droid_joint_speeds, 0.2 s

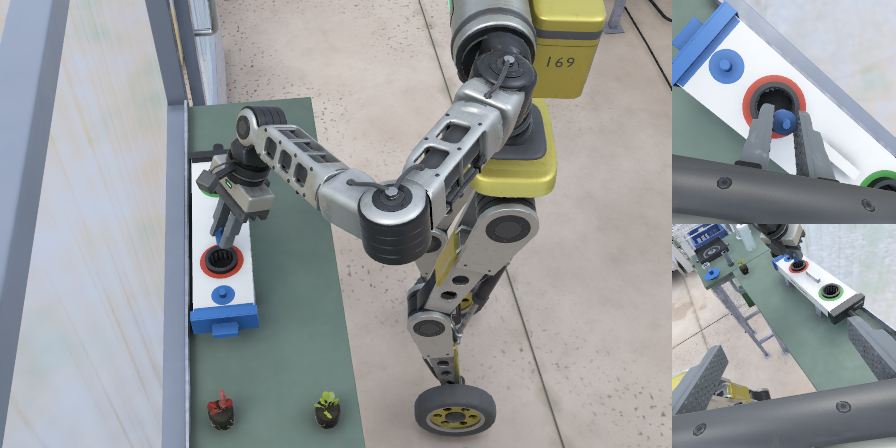R joints 37 42 -4 138 -78 85 -2, 319 -99 1195, 18 86 -48, 97 -24 -6, 110. L joints 95 64 -104 115 -118 81 95, 461 326 991, 34 26 -90, 62 -78 0, 20. Torso joints 469. Base. Camera 241 1088 1971, 3 -63 -78, -100 -5 0

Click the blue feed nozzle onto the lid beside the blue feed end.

[0.00, 0.00, 0.00, 0.00, 0.00, 0.00, 0.00, 0.00, -0.06, 0.40, 0.05, -0.23, 0.00, -0.01, -0.04, 1.00, 0.000, 0.000, 0.000, 0.00]
